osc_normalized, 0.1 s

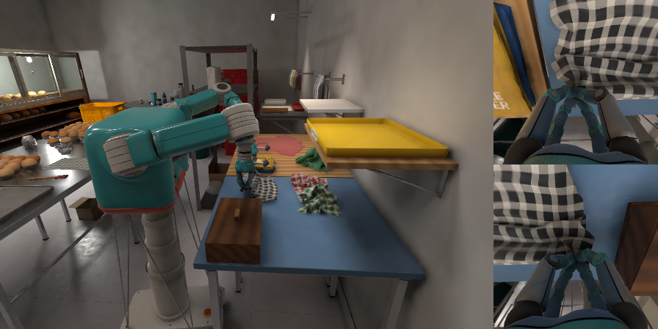R 378 33 78, -1 0 -100, -82 -57 1, 0, tips 0 -6 122, 10 0 123, 0 7 122, -4 0 121. L 413 236 78, -2 0 -100, 57 -82 -1, 3, tips 0 8 122, 8 0 123, 0 -8 123, -9 0 123. Base. Camera 327 -928 567, 6 92 -38, 100 -7 -2

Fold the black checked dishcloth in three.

[0.032, -0.006, 0.052, 0.000, 0.000, 0.000, 1.00, 0.000, 0.000, 0.000, 0.000, 0.000, 0.000, 0.000, 0.000, 0.000, 0.000, 0.000, 0.000, 0.038, -0.005, 0.046, 0.000, 0.000, 0.000, 1.00, 0.000, 0.000, 0.000, 0.000, 0.000, 0.000, 0.000, 0.000, 0.000, 0.000, 0.000, 0.000, 0.000, 0.000, 0.000]
